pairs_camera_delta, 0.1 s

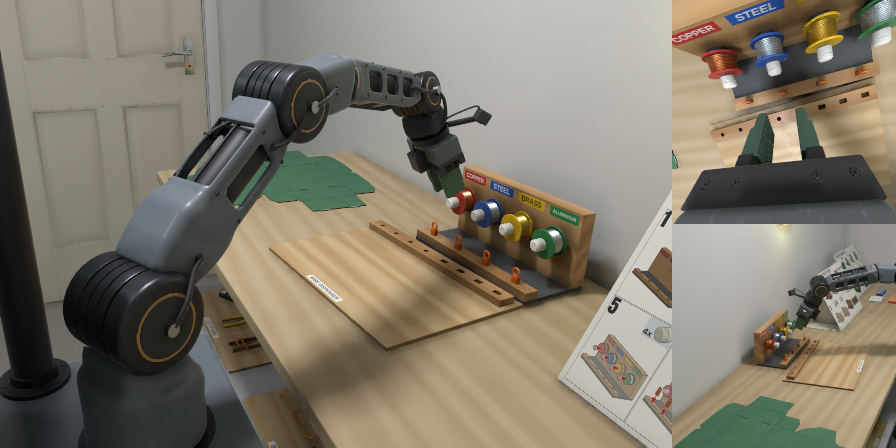R 207 -72 1150, 39 79 48, 38 34 -86, 30. Base. Camera 1314, 2 -93 -37

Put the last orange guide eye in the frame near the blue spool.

done
